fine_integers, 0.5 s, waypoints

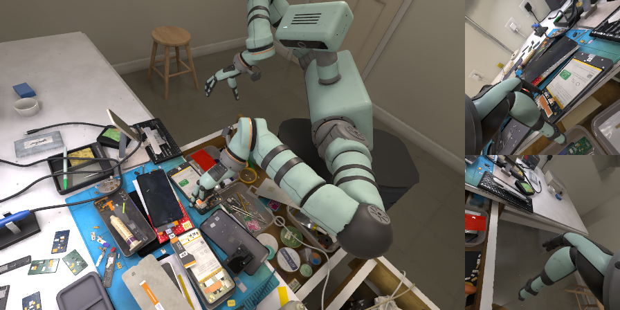R 505 35 834, -5 0 -100, 100 0 -5, 81, tips 13 -10 103, 18 89 104, 3 90 105. L 486 391 775, 0 0 -100, -68 -74 0, 61, tips 13 11 103, 13 -91 103, 5 -36 62. Camera 460 755 1342, -3 -67 -74, -98 -11 14
50497,3452,83379,-21962,-22016,514,8060,1260,-1034,10330,1783,8897,10428,339,8962,10529,48578,39125,77504,-29249,11389,-26,6138,1273,1053,10324,1295,-9050,10326,501,-3639,6244

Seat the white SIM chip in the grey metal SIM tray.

50471,3434,83391,-21958,-22008,522,8060,1258,-1031,10331,1784,8896,10429,337,8961,10529,47596,38018,77929,-29259,11406,-2,6064,1267,1027,10333,1291,-8846,10427,563,-3677,6237
